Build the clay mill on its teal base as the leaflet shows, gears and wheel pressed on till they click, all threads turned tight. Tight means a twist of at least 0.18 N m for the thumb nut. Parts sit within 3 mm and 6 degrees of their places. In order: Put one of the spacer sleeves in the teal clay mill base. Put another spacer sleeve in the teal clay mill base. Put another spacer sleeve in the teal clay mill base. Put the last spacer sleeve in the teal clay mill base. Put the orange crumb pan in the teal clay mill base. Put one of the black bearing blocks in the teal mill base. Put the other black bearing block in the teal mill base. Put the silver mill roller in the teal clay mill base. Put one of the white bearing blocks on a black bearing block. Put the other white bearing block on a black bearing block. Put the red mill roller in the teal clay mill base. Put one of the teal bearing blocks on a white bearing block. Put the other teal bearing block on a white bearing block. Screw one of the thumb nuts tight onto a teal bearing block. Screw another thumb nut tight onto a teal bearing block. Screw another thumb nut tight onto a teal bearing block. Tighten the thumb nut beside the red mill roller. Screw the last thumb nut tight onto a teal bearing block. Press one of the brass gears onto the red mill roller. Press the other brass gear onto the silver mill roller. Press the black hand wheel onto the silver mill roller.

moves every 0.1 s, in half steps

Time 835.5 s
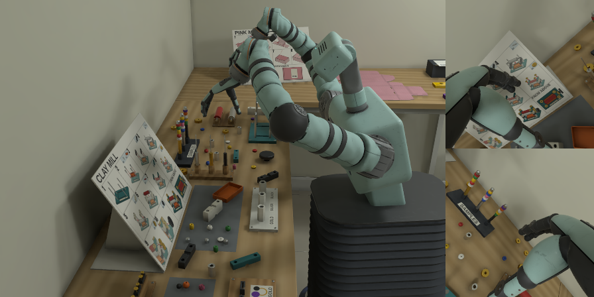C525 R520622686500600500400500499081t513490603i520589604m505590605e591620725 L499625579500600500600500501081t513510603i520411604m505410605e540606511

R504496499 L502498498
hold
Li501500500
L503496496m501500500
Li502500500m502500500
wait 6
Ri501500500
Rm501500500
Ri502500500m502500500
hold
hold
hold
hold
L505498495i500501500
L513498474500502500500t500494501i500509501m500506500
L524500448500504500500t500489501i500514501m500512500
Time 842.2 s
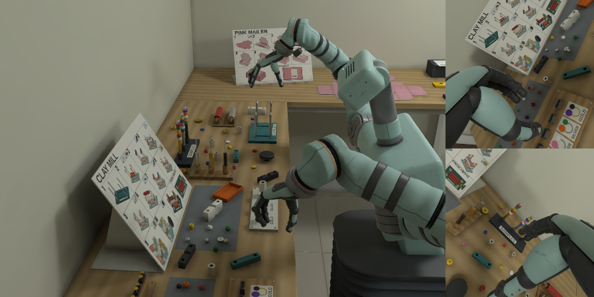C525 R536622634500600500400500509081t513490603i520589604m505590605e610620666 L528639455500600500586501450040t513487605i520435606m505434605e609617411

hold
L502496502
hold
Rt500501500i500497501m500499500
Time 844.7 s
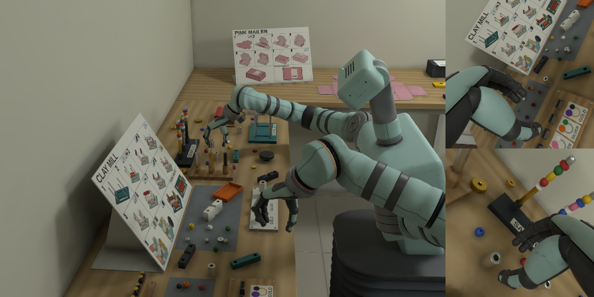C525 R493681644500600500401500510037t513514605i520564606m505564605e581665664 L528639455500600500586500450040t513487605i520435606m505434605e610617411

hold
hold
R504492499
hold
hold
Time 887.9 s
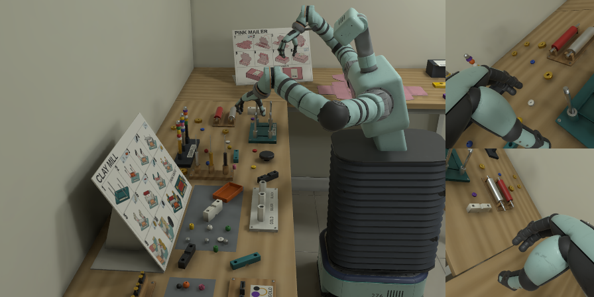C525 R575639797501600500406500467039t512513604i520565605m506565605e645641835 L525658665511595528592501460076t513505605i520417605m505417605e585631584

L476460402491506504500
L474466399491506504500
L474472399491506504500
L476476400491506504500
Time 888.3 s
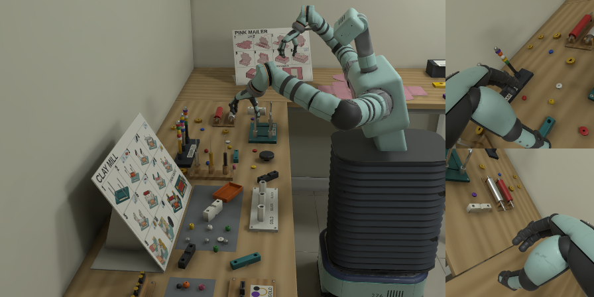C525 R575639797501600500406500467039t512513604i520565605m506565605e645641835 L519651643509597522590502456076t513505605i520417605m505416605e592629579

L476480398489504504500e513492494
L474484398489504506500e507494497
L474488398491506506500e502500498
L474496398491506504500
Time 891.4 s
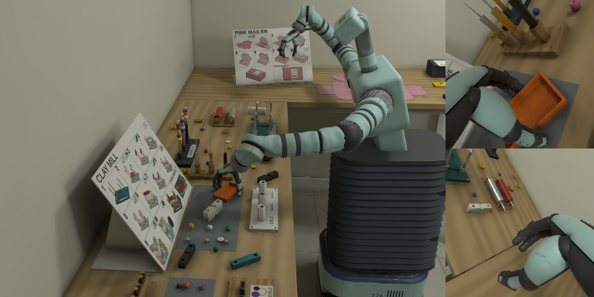C525 R575639797501600500406500467039t512513604i520565605m506565605e645641835 L503692580500600499583500444064t513499605i520423605m505422605e593645577

Li500499500
L502496500
Lt500498500i500504500m500503500
Lt500492500i500510500m500509500
Lt500489500i500511500m500511500
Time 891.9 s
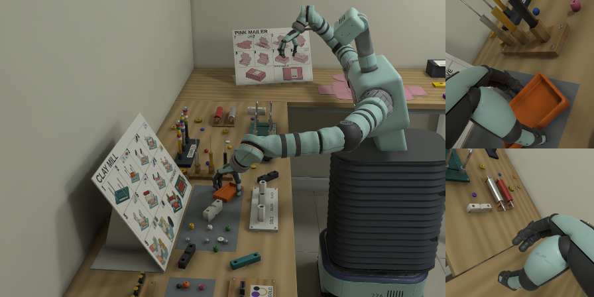C525 R575639797501600500406500467039t512513604i520565605m506565605e645641835 L503692580500600499583500444055t513495605i520429605m505428605e592645577

Li500505500m500505500
Lt499500500i500501500m501500500
Lt500491500i499505500m500504500
Lt501481498i499510499m500509498
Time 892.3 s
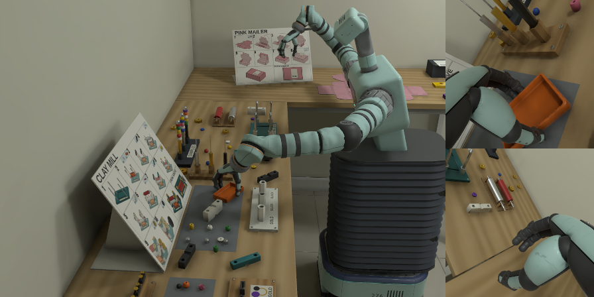C525 R575639797501600500406500467039t512513604i520565605m506565605e645641835 L503692580500600499583500444052t513494605i520430605m506429605e592645577

Lt502474497i499513499m499512498
hold
Lt502474496i499514499m500513498
Li499514498
hold
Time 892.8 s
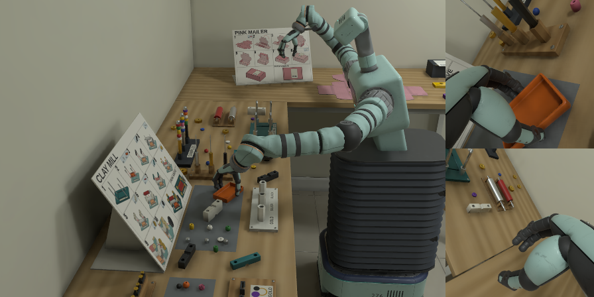C525 R575639797501600500406500467039t512513604i520565605m506565605e645641835 L503692580500600499583500444050t513493605i520431605m506430605e592645577

hold
L502482502
L502464502
L504438503500498500500
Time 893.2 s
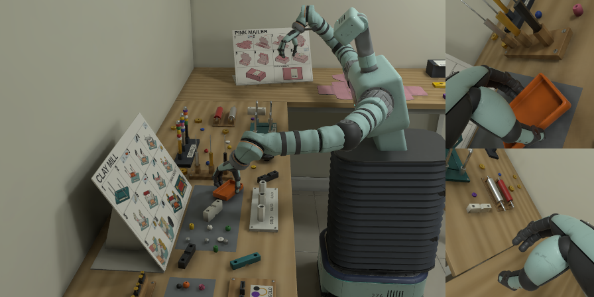C525 R575639797501600500406500467039t512513604i520565605m506565605e645641835 L502689580500600499583500443050t513493605i520431605m506430605e592644577

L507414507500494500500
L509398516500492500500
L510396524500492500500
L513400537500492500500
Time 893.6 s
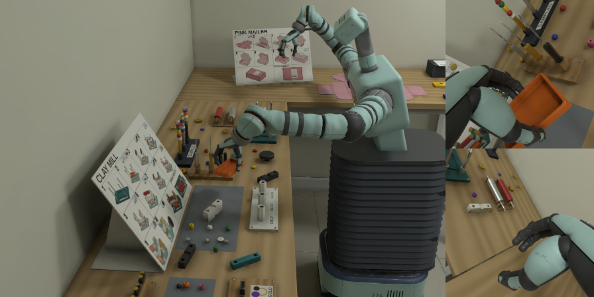C525 R575639797501600500406500467039t512513604i520565605m506565605e645641835 L504669583500600499585500448050t513494605i520431605m506430605e594636577

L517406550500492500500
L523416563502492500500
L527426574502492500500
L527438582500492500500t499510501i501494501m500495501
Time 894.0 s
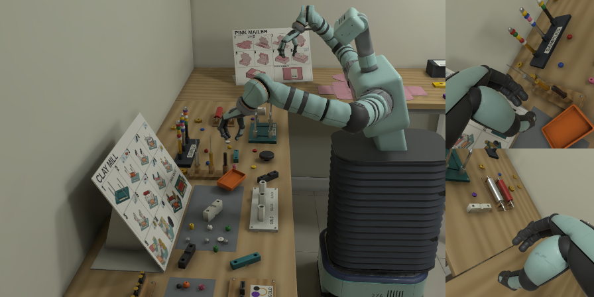C525 R575639797501600500406500467039t512513604i520565605m506565605e645641835 L508650597500600499589500453015t515471602i519443604m505442603e597630577

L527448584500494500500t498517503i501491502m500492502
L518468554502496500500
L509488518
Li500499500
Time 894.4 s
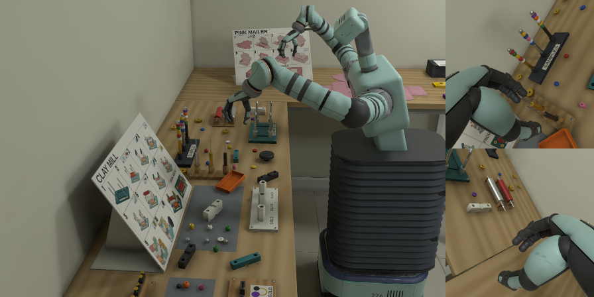C525 R575639797501600500406500467039t512513604i520565605m506565605e645641835 L512643608499600499590500457040t513487605i520435605m505434605e597627577

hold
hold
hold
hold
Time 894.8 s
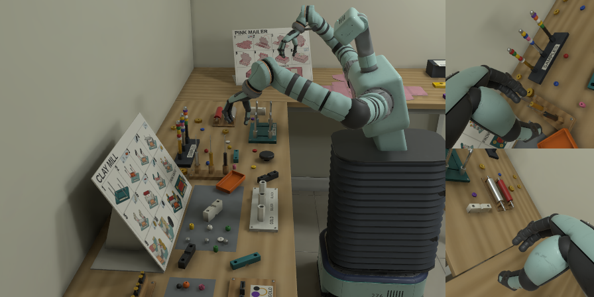C525 R575639797501600500406500467039t512513604i520565605m506565605e645641835 L512644608499600500590501457041t512488605i520434605m505434605e597627577

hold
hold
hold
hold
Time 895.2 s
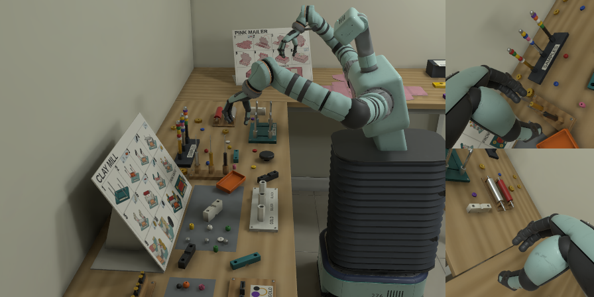C525 R575639797501600500406500467039t512513604i520565605m506565605e645641835 L512644608499600500590501457041t512488605i520434605m505434605e597627577

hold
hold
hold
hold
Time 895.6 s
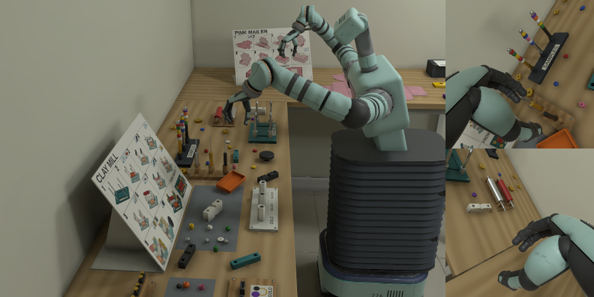C525 R575639797501600500406500467039t512513604i520565605m506565605e645641835 L512644608499600500590501457041t512488605i520434605m505434605e597627577

hold
hold
L496512477502502502500t500502500i500498500m500498500
L491528451506506503500t500508500i500492500m500492500
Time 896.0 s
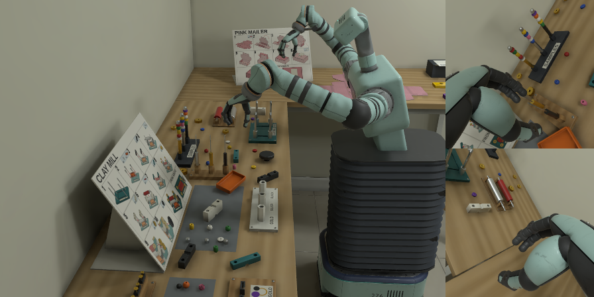C525 R575639797501600500406500467039t512513604i520565605m506565605e645641835 L511646605499600501589502455043t512488605i520433605m506433605e597628577

L488546433509508504500t500513500i500487500m500487500
L485562426511508506500t500515500i500485500m500485500
L484574432511510506500
L486582446509510506500
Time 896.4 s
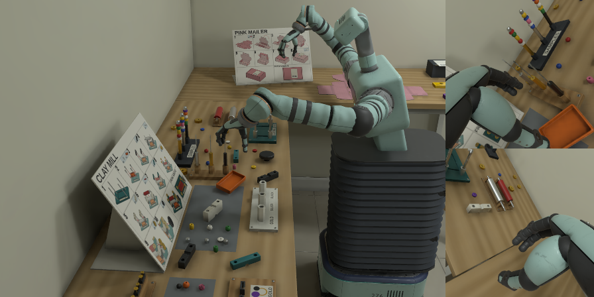C525 R575639797500600500406500467039t512513604i520565605m506565605e645641835 L507661590495599510586509449074t512504605i520417606m506417605e599632575

L487590469509510506500
L490594488509508506500
L494580499507506503500
L497558504506506503500
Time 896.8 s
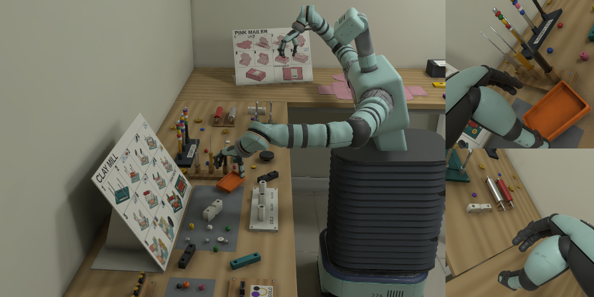C525 R575639797501600500406500467039t512513604i520565605m506565605e645641835 L504680588493598517582515445076t512505605i520416605m506417605e598641574

L501528504504504503500
L504506503
hold
hold
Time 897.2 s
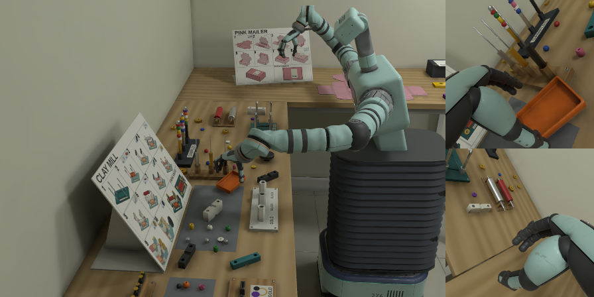C525 R575639797501600500406500467039t512513604i520565605m506565605e645641835 L504682588492598518581517444076t512505605i520416605m506417605e598643574

L507514516498500500500t500498500i500502500m500503500
L511532527t500496500i500505500m500505500
L508532520t500496500e502504498
L502524509t501500500i500499500m500501500
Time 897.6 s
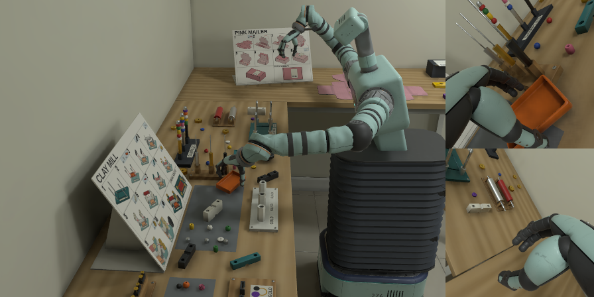C525 R575639797501600500406500467039t512513604i520565605m506565605e645641835 L505689592492598517582516444067t513501605i520421606m506421605e599644573

L501510504t500493501i500502501m500504500
Lt500499500i500502500m500501500
L502496500t500494500m500503500
Lt500486500i499506500m500507499
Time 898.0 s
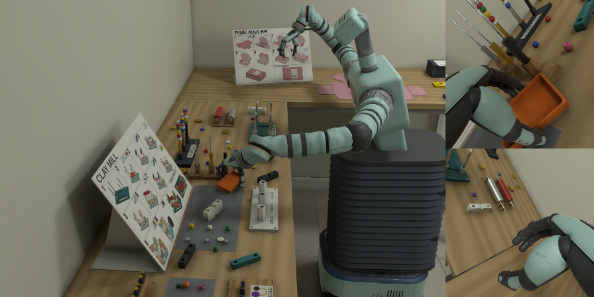C525 R575639797501600500406500467039t512513604i520565605m506565605e645641835 L505690592492598517582516444061t513497605i520423606m505424605e599644573

Lt500501500i500500499m500503500
Lt500499499i500504499m500505500
Lt500506499i500509499m500500501
Lt500496500i500503501m500504500
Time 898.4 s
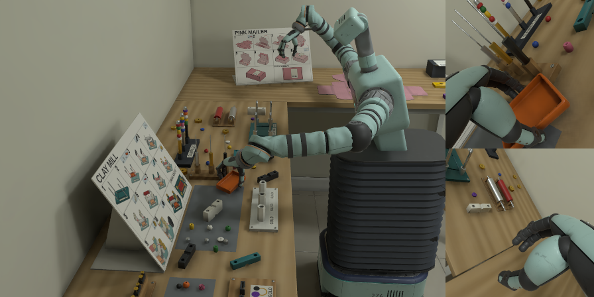C525 R575639797501600500406500467039t512513604i520565605m506565605e645641835 L505690592492598517582516444055t513496605i520429605m505427606e599644573

Lt501485500i500505501m500508499
Lt502473497i499507500m500513497
Lt501477497i499509499
Lt501477496i499512499m499513497
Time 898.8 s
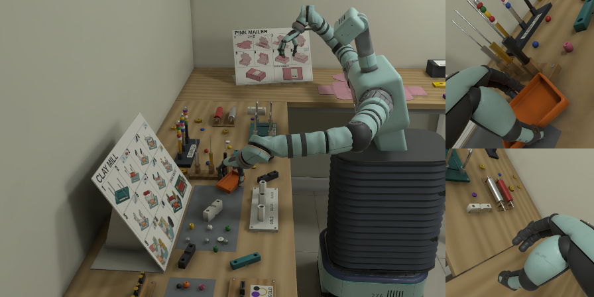C525 R575639797501600500406500467039t512513604i520565605m506565605e645641835 L505690592492598517582516444051t513492605i520429606m506429605e599644573

Lm499514497
hold
hold
L502488500
L502480500
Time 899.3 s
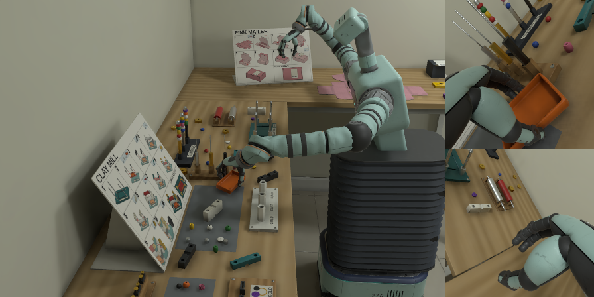C525 R575639797501600500406500467039t512513604i520565605m506565605e645641835 L505689592492598517582516444050t513493605i520429606m505430605e599644573

L502472500
L504470501
L504478501
L502490500
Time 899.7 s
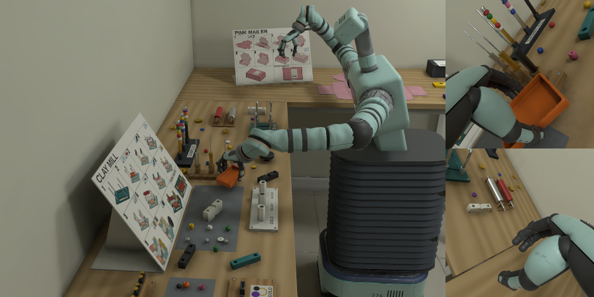C525 R575639797501600500406500467039t512513604i520565605m506565605e645641835 L505684593492598517582516444050t513493605i520429606m505430605e599642573

hold
Lt500476497m500512498
hold
hold
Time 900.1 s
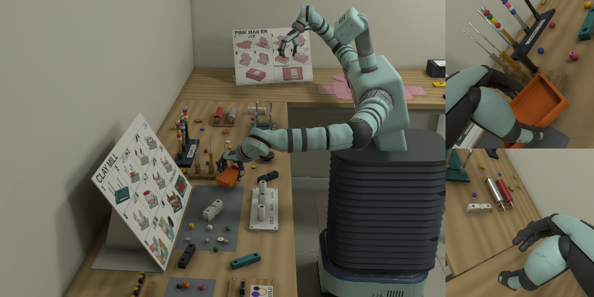C525 R575639797501600500406500467039t512513604i520565605m506565605e645641835 L505684592492598517582516444051t512493605i520429606m505429605e599642574

L507468497498498500500
L509434496498496500500
L513410498498494500500
L514396503496492497500
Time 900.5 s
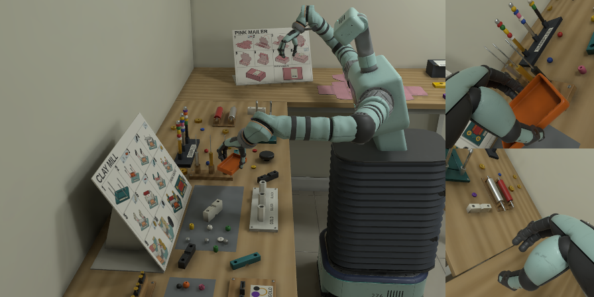C525 R575639797501600500406500467039t512513604i520565605m506565605e645641835 L507670592493599515584514447050t512492605i520429606m505429605e601637573

L514390511496492497500
L516394521498492498500
L519400538498492498500
L520408555498492500500
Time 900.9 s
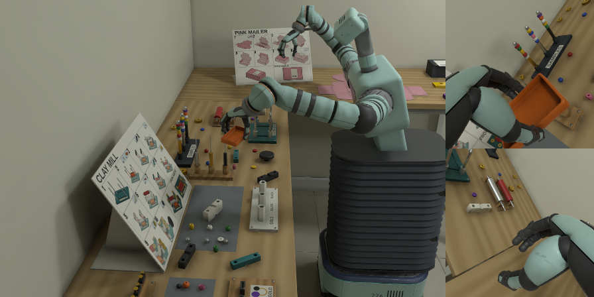C525 R575639797501600500406500467039t512513604i520565605m506565605e645641835 L510648598494599513587512452050t512492605i520429606m505429605e601630574

L522422575498492500500
L524436590498492498500
L524452600498492498500e481486513
L525466604498492498500
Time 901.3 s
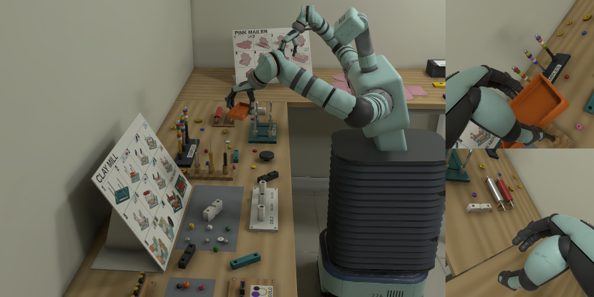C525 R575639797501600500406500467039t512513604i520565605m506565605e645641835 L515636618494599510590510458050t512492605i520429606m505429605e599626576

L527476607498492498500
L529482607500492498500
L531488608500492498500
L533492608498492498500
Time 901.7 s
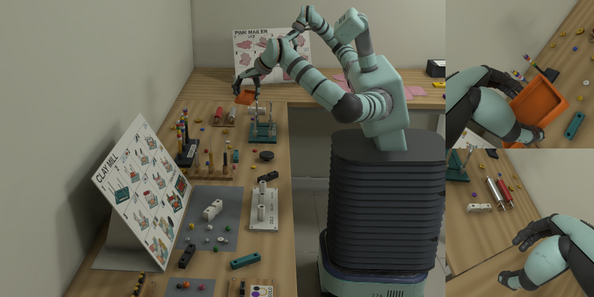C525 R575639797501600500406500467039t512513604i520565605m506565605e645641835 L521633642495600508593508463050t512492605i520429606m505429605e592624581

L533498606498492498500
L534502602500492498500
L534508600500492498500
L535514598498492498500
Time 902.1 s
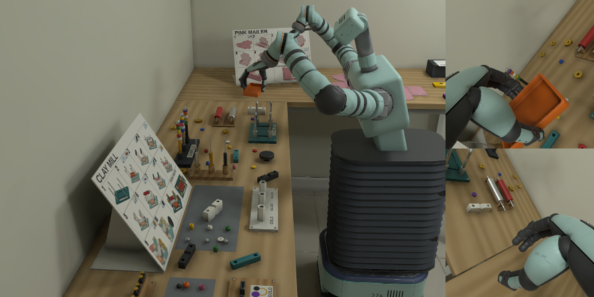C525 R575639797501600500406500467039t512513604i520565605m506565605e645641835 L528634664496600506595506469050t512492605i520429606m505429605e582621590

L535524596498492498500
L533532596498492498500
L530542589498492498500
L529554583498492498500
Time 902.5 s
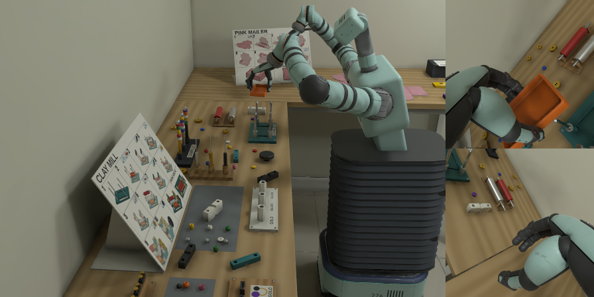C525 R575639797501600500406500467039t512513604i520565605m506565605e645641835 L535643685497600503597504475050t512492605i520429606m505429605e572618604

L526568570500494498500
L522580557500492498500
L517592540498492498500
L511598527498492500500
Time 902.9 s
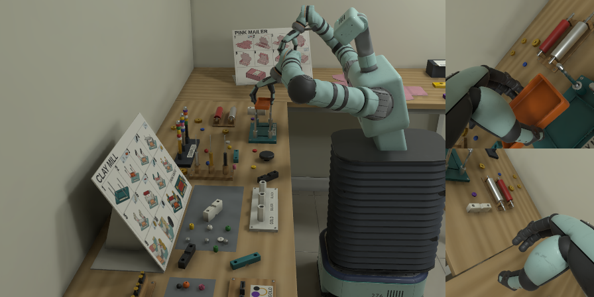C525 R575639797501600500406500467039t512513604i520565605m506565605e645641835 L539662697498600501598502481050t512492605i520429606m505429605e564621615

L507600516498492500500
L505598507498492498500
L504582501500494498500
L504560499500496500500
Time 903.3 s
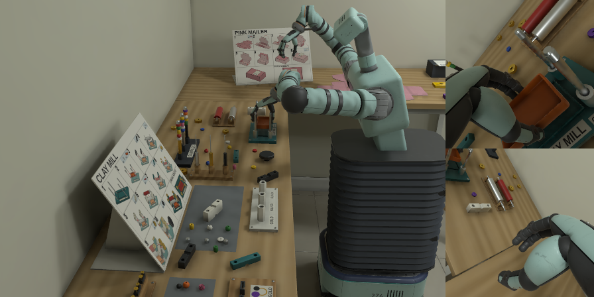C525 R575639797501600500406500467039t512513604i520565605m506565605e645641835 L539683699499600500599501486050t512492605i520429606m505429605e560631620

L502530498500498500500
L502508498
hold
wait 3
L501496496
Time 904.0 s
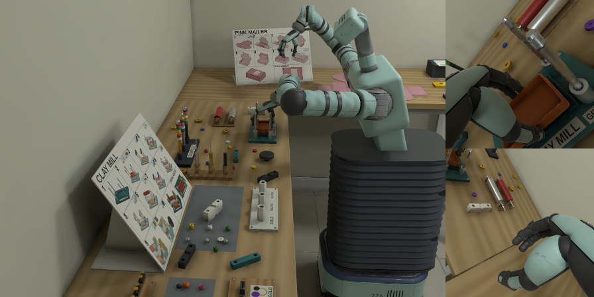C525 R575639797501600500406500467039t512513604i520565605m506565605e645641835 L539685699500600500599500487050t512492605i520429606m505429605e559633621

L501496494
hold
hold
hold
L500496500500498500500
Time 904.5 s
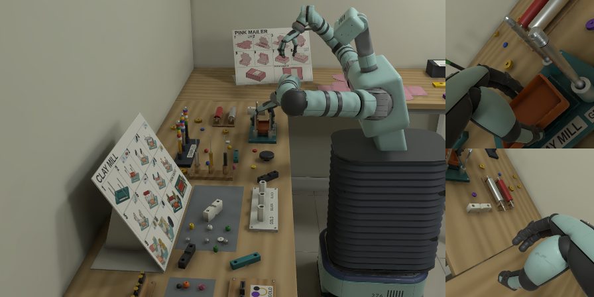C525 R575639797501600500406500467039t512513604i520565605m506565605e645641835 L539685698500600500599500487050t512492605i520429606m505429605e559633620

L499496504500496502500
L501500504499494504500
L502504500
L502508498500500500500
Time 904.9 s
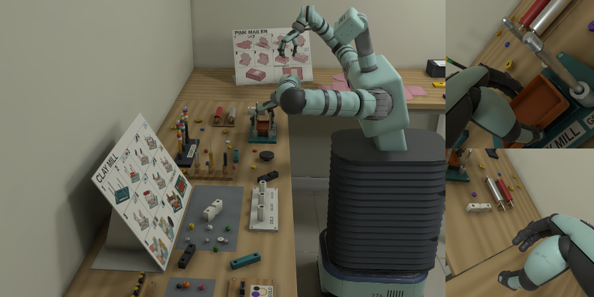C525 R575639797501600500406500467039t512513604i520565605m506565605e645641835 L539686699498600500600502490050t512492605i520429606m505429605e559633622

L502508498
L500508498
L502508498
hold
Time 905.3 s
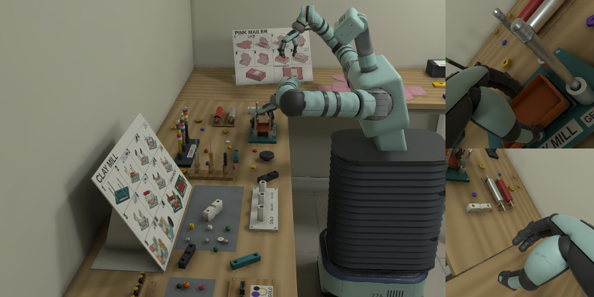C525 R575639797501600500406500467039t512513604i520565605m506565605e645641835 L539689699498600500599502490050t512492605i520429606m505429605e558635622

hold
Lt502477497i499510499
L501496496t501489499i500505499m500506499
L501494496t500501500i501500500m500500501
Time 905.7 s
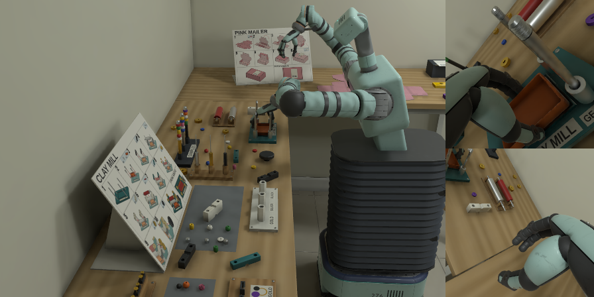C525 R575639797501600500406500467039t512513604i520565605m506565605e645641835 L539689699498600500599502490051t513493605i520429605m505429605e558635622

L502494498i500499500m500499500
L502494498t500501500i500498500m500498500
L502494498t500501500i499498500m500498499
L502492498t500503500i500497500m500497500
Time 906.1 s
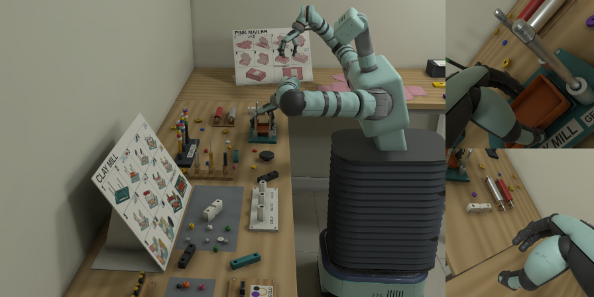C525 R575639797501600500406500467039t512513604i520565605m506565605e645641835 L539688699498600500599502490056t512495605i520427605m505427605e558635622

L502484498t500505500i500495500m500494500
L502470498m500495500
L501442494
L501416486
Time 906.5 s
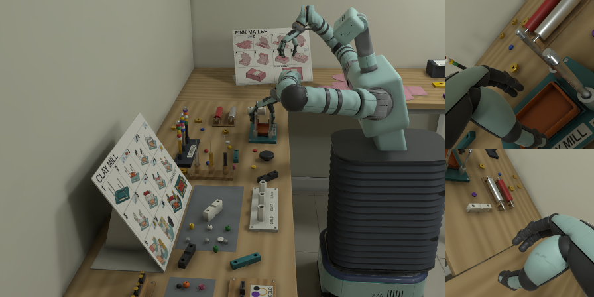C525 R575639797501600500406500467039t512513604i520565605m506565605e645641835 L539679698498600500599502490065t512500605i520422605m505421605e559630622

L499404473i500499500
L497404461
L494412446e530472451
L492420433
